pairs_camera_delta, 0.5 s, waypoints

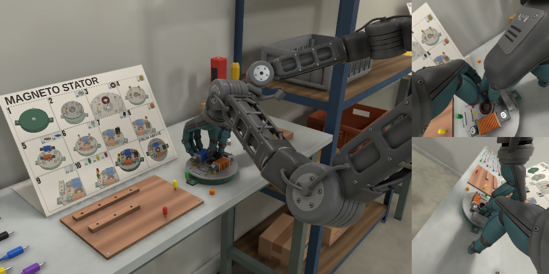R 74 38 1109, 0 91 41, -79 25 -56, 86, tips 15 -4 125, 24 97 125, 6 97 125, -10 40 66. L -4 40 1079, 6 88 47, 73 28 -62, 19, tips 15 -29 124, 20 -63 125, 4 -64 125, -12 -63 121. Base. Camera 529, 1 -91 -41

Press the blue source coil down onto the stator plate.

R: position x=+0 y=+10 z=+4 rotation rx=-0.1 ry=-0.1 rz=+0.2 grip=+1 thumb thumb_x=+0 thumb_y=+0 thumb_z=+0 middle middle_x=+0 middle_y=+0 middle_z=+0 ring ring_x=+0 ring_y=+0 ring_z=+0 | L: position x=+0 y=+0 z=+0 rotation rx=+0.0 ry=-0.1 rz=+0.0 grip=-15 thumb thumb_x=+0 thumb_y=-18 thumb_z=-5 index index_x=+0 index_y=+11 index_z=-3 middle middle_x=+0 middle_y=+5 middle_z=-2 ring ring_x=+1 ring_y=+4 ring_z=-1 | base forward=+0 left=+0 turn_left=+0.0
